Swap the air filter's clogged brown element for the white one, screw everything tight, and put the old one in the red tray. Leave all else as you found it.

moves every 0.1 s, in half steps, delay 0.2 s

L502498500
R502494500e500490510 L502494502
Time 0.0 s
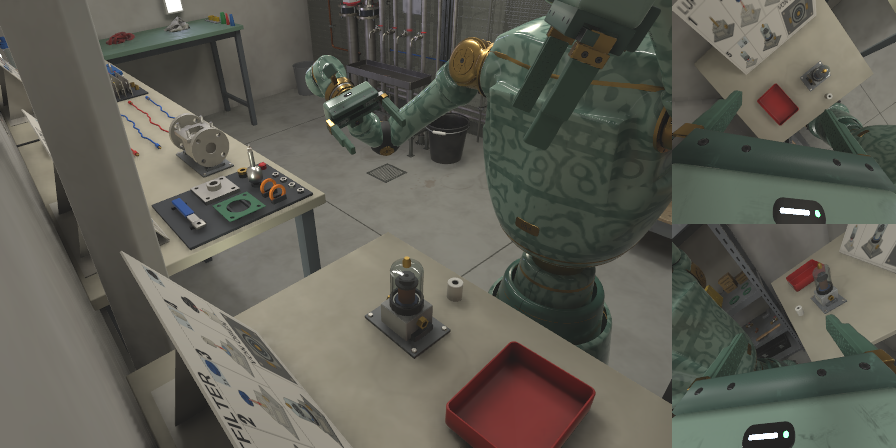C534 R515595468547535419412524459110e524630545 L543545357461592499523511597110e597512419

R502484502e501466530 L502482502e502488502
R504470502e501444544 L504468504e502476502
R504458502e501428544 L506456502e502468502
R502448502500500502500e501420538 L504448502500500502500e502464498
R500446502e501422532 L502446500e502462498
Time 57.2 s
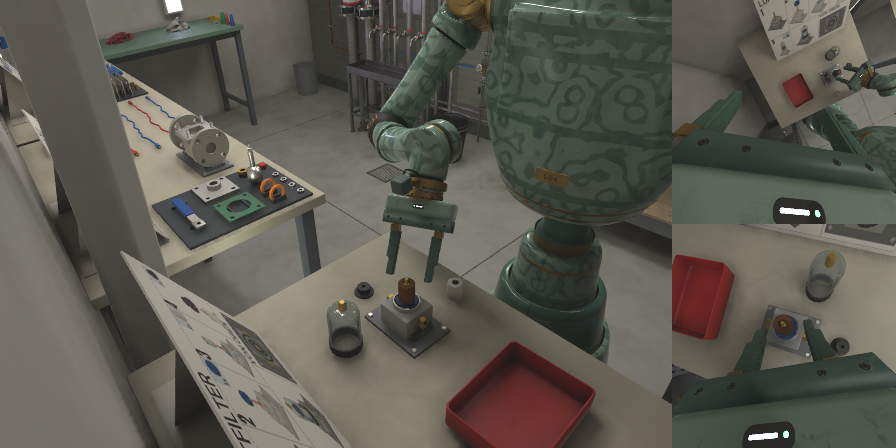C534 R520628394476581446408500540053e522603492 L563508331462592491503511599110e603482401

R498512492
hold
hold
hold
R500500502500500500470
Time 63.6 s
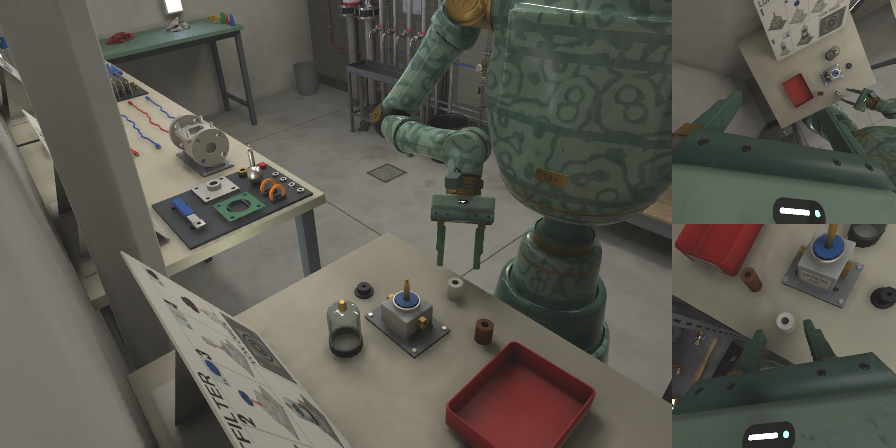C534 R545638412484575436403500524053e525605514 L563508331462592491503511599110e603482401

R493542474
R493534476
R496520484
R498510492
hold
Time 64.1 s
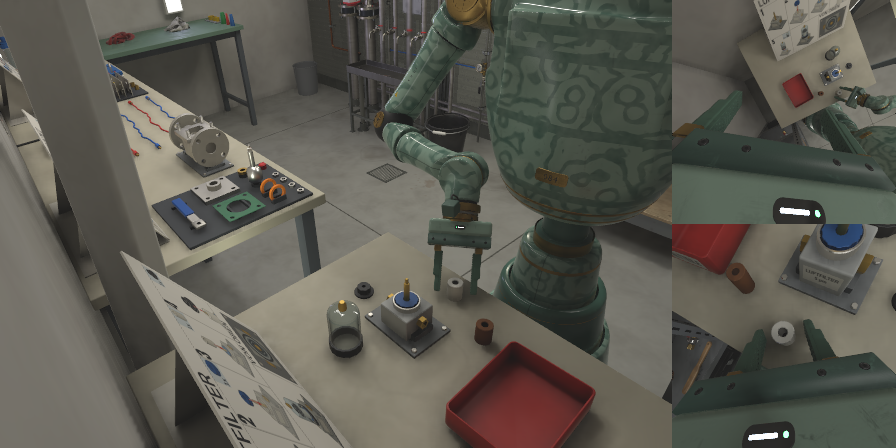C534 R544648406484575436403500524053e526606510 L563508331462592491503511599110e603482401

R500500498
R500500500500502500470
hold
hold
hold
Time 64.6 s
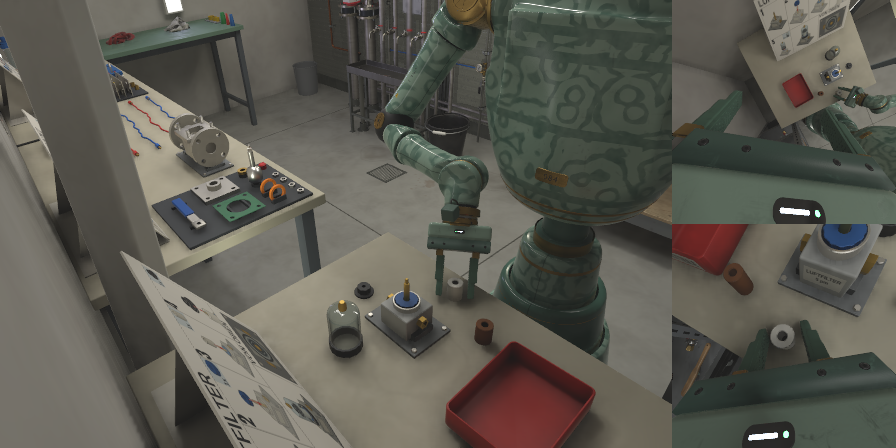C534 R543648406484575436403500525026e527607509 L563508331462592491503511599110e603482401

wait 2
R502488500
R500476502
R494450504500504500500
R486428504500508500500e498500496
R470414497500512500500
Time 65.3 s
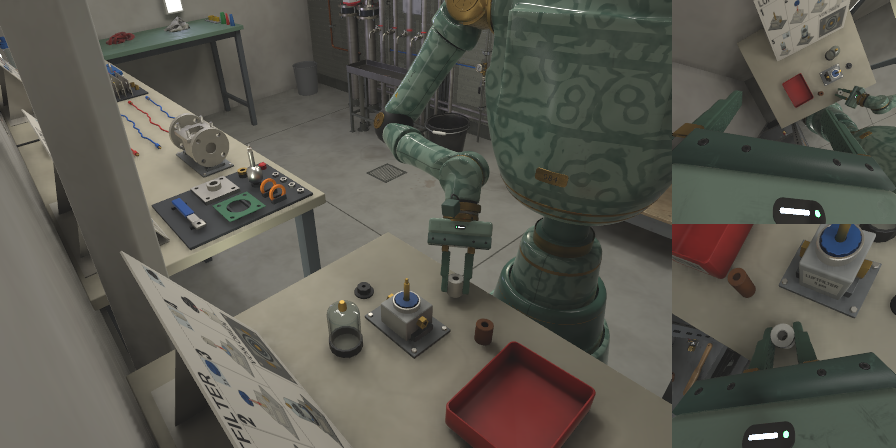C534 R543643406483575436403500526026e526606509 L563508331462592491503511599110e603482401

R452412487500514500500
R433418476500514500500
R425430466500514500500
R433448464500512502500
R449464465500510502500
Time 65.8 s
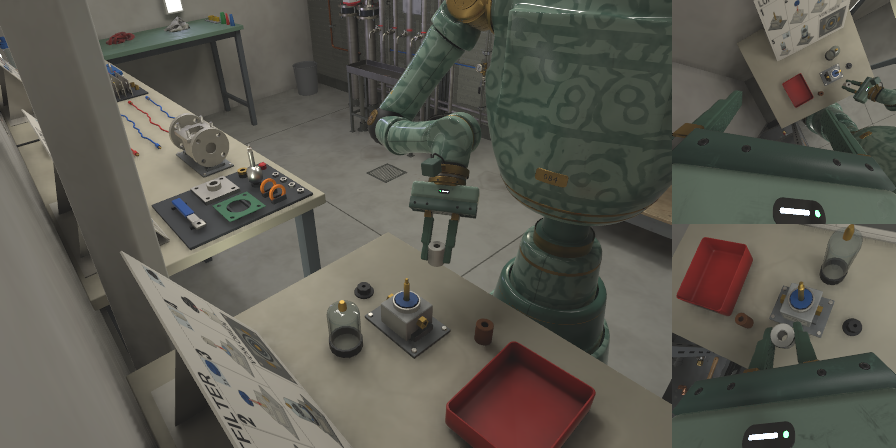C534 R529622402476575439407500536026e521603502 L563508331462592491503511599110e603482401

R471482477
R486494486
hold
R498500498498500500500
hold
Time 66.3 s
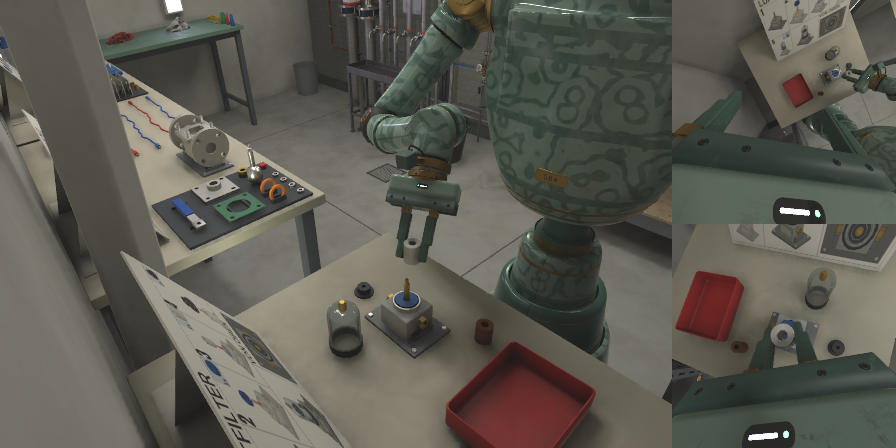C534 R522617397473575440409500540026e518601496 L563508331462592491503511599110e603482401

hold
hold
R498498494
R496498484
R491504474
R489512472e507502478
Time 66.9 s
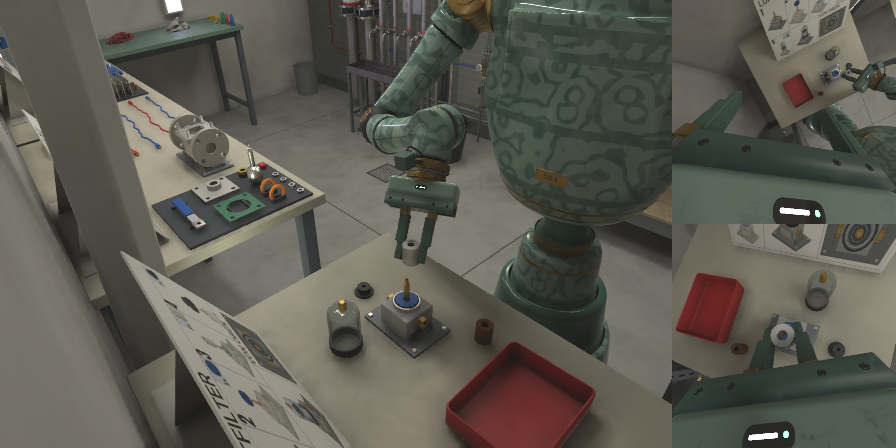C534 R521617395473575439409500540026e518600494 L563508331462592491503511599110e603482401

R491520478
R496530488
R500540496
R500546500
R500546502
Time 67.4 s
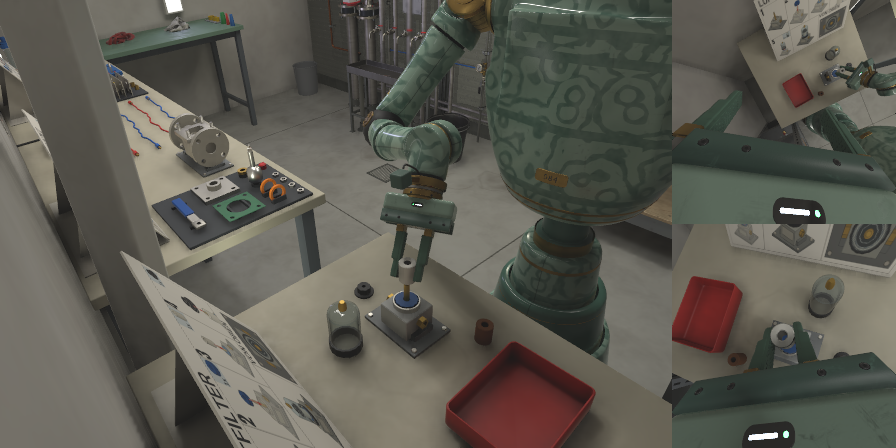C534 R519624390473575439409500540026e519601492 L563508331462592491503511599110e603482401

R502544502
R502526502
R502514502
R502508500
hold
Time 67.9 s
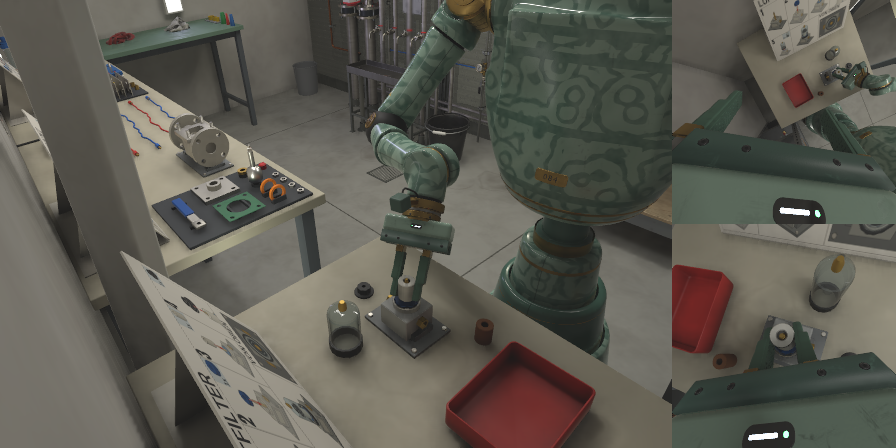C534 R519632390473575439409500540026e521603494 L563508331462592491503511599110e603482401

R502500500
hold
R502500500502500500520
hold
hold
hold
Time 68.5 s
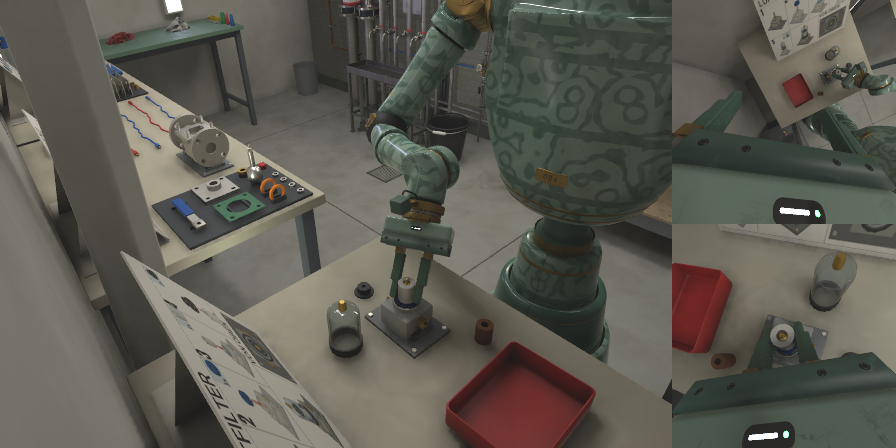C534 R519633390473575440409500540046e521603494 L563508331462592491503511599110e603482401

R500496502
R502490504
R504480510
R506464516506500498500
R507452524514500494500
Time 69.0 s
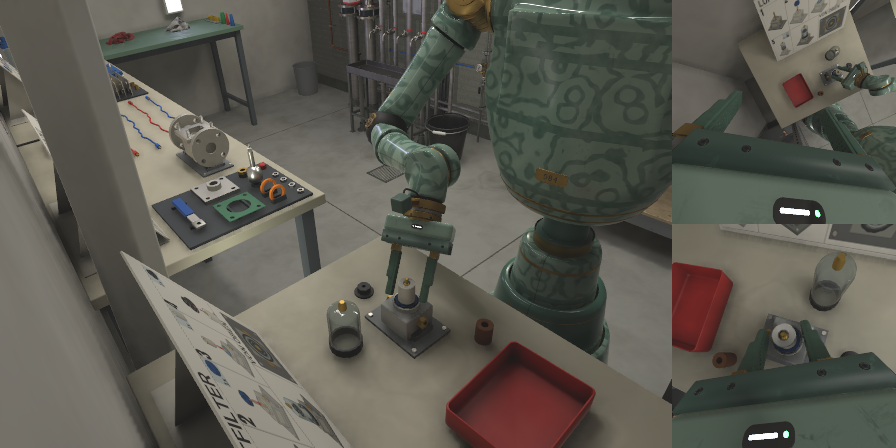C534 R519631391473575440409500540046e520602494 L563508331462592491503510599110e603482401

R499450532526500489500
R485460542538500485500e477474469
R463490553546498481500e471470477
R445522561548498479500
R436548566550498479500
